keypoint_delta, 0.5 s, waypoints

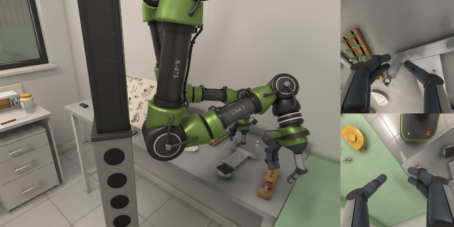R 325 417 519, 0 100 0, -32 0 95, 45, tips 0 -31 145, 12 30 147, -12 30 147. L 333 590 966, -8 96 25, 28 26 -92, 27, tips 0 23 145, 12 -22 146, -12 -22 147. Base. Camera 639, 0 41 91, 100 0 0

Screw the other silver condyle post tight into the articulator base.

R500500500499500505501500496t500500500i500500500m500500500 L519500514492499493441500454i500500500m500500500
